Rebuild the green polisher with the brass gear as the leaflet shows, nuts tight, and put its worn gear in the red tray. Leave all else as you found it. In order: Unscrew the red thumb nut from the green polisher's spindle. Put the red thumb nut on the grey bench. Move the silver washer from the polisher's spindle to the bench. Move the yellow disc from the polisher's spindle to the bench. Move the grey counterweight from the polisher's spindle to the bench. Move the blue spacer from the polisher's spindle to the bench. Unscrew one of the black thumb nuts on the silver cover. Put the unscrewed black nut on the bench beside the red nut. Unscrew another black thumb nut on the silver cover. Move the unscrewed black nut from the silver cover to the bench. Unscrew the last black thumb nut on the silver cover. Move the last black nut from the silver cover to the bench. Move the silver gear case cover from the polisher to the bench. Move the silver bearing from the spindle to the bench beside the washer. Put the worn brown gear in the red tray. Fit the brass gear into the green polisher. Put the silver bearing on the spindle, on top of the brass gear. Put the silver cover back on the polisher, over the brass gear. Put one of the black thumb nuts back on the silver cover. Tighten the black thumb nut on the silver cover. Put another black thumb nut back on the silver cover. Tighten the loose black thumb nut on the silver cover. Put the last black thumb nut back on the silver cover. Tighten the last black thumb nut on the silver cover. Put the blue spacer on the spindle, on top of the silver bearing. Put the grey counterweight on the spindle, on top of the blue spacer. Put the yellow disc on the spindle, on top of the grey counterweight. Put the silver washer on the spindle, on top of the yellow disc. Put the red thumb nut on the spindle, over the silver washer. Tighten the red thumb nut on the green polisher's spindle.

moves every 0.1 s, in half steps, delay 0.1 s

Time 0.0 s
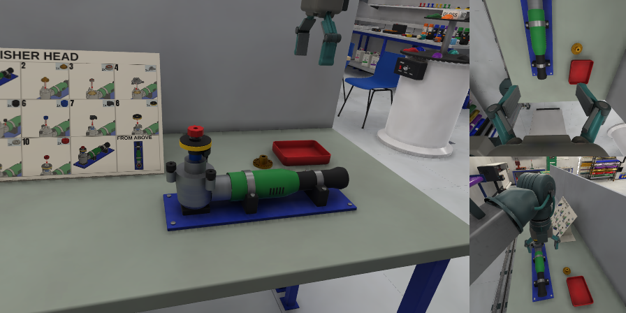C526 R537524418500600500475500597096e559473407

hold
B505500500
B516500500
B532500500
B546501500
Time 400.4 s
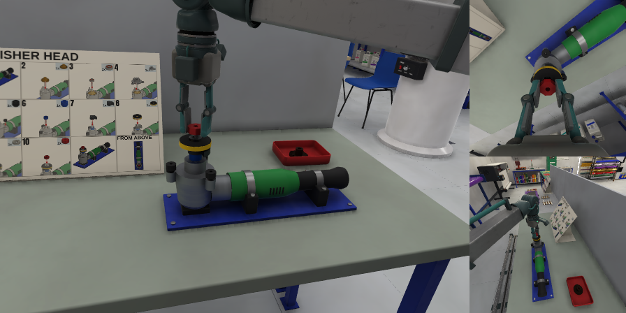C526 R484553395500600500591500458027e506499385

R500504500500664500500
R500504500501664501500
R500504500501658501500
R500504500500620500500
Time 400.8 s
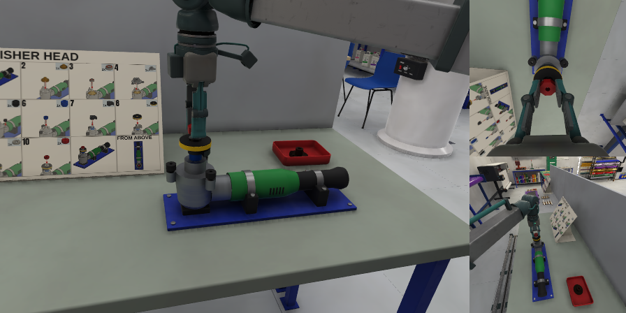C526 R484553395500600500514500401027e506499385

R500504500500576500510
R500504500500536500509
hold
hold
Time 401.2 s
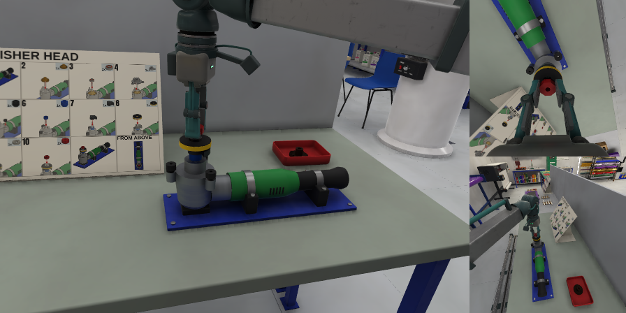C526 R484553395500600500482500402032e506499385

hold
hold
R500500500500450500500
R500500500500400500500
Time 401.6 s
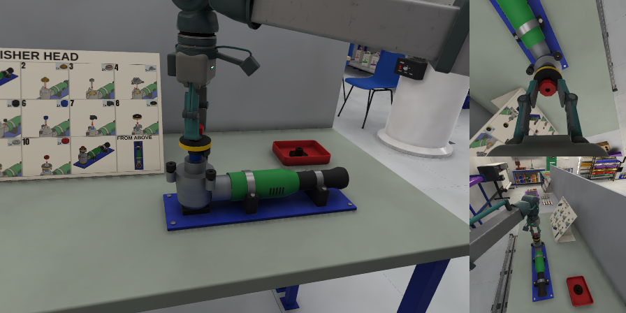C526 R484554395500600500481500402036e507499385

R500498500500360500500
R500498500500344500500
R500498500500340500500
R500500500500336500500
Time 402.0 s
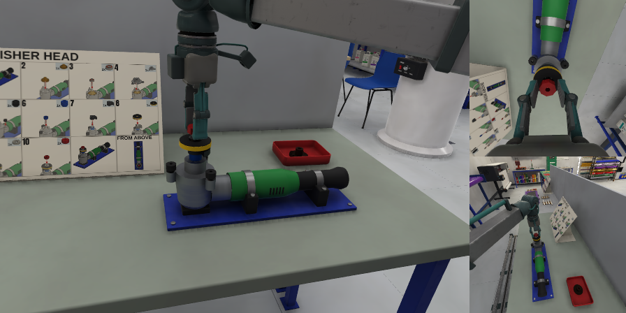C526 R484553395500600500551500414036e507499385

R500500500500336500500
R500500500500336500500
R500500500500336500500
R500500500500336500500
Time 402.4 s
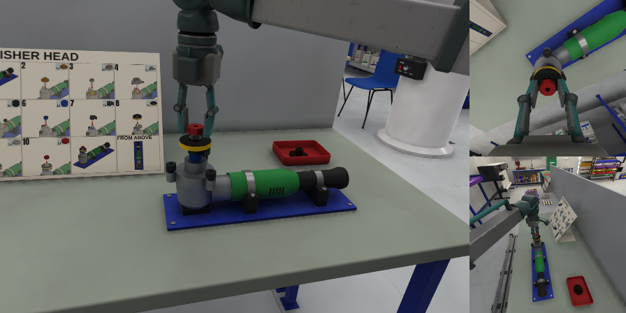C526 R484553395500600500599500486036e507499385

R500500500500336500500
R500500500500336500500
R500498500500336500500
R500498500501336499500
